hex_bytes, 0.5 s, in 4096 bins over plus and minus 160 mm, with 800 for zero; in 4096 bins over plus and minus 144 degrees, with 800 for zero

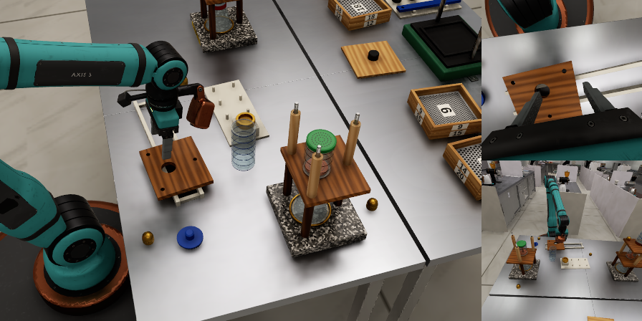R -194 935 894, -13 99 -6, -39 0 92, 79. Base. Camera 1008, 0 75 67, 100 0 0

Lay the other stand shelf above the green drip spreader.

7C18039647FD7FF800473800800800
